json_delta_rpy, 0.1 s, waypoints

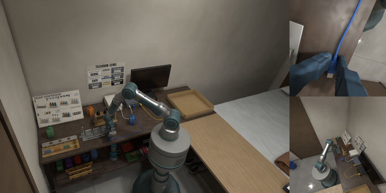R 386 370 12, -22 1 -98, -97 8 22, 15. Base. Camera -752 920 1454, 64 -50 -59, -55 -83 10

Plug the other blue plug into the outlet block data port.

{"arm": {"position": {"x": 1.1, "y": 0.3, "z": 6.3}, "rotation": {"roll": -0.4, "pitch": -0.6, "yaw": -0.2}, "grip": 0.09}, "base": {"forward": 0.0, "left": -0.8, "turn_left": 0.0}}
